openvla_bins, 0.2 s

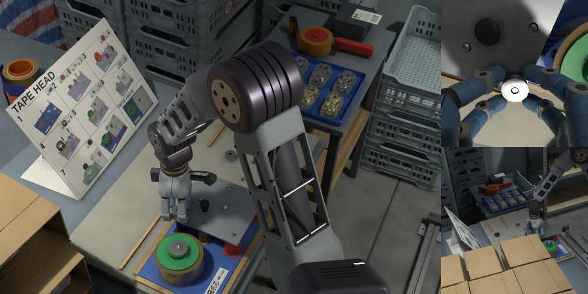R -99 146 1335, -1 69 73, -10 72 -68, 18, tips 18 -17 147, 18 17 147, -18 16 147, -18 -17 146. Base. Camera 1169, 0 -69 -72

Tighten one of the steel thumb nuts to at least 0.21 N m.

128 128 128 127 85 82 35 128 128 128 128 128 128 128 128 128 128 128 128 128 128 128
